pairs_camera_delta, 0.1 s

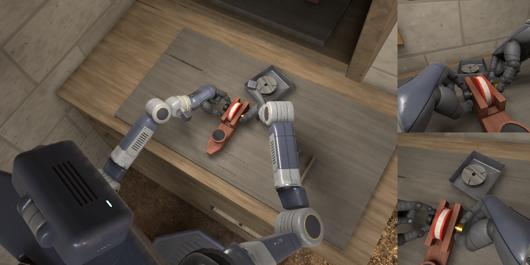R 156 -54 1241, -55 33 76, 57 -52 64, 10, tips 15 27 124, 15 61 125, 7 44 64, -10 41 57, -21 40 52. L 89 -87 1265, 74 37 56, -48 88 5, 12, tips 15 -27 124, 15 -64 125, 7 -44 64, -10 -41 57, -21 -41 52. Base. Camera 1165, -14 -43 -89

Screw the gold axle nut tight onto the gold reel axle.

R: position x=+0 y=+0 z=+0 rotation rx=-10.2 ry=-5.9 rz=+4.5 grip=-10 thumb thumb_x=+1 thumb_y=+15 thumb_z=-4 index index_x=+3 index_y=-14 index_z=-5 middle middle_x=+0 middle_y=+1 middle_z=+0 ring ring_x=-1 ring_y=+1 ring_z=-1 little little_x=+0 little_y=+0 little_z=+0 | L: position x=+0 y=+0 z=+1 rotation rx=+10.5 ry=+6.1 rz=-4.6 grip=-12 thumb thumb_x=+0 thumb_y=-14 thumb_z=-4 index index_x=+2 index_y=+15 index_z=-5 middle middle_x=+0 middle_y=-1 middle_z=-1 ring ring_x=-1 ring_y=-2 ring_z=-1 little little_x=+0 little_y=-1 little_z=-1 | base forward=+0 left=+0 turn_left=+0.0
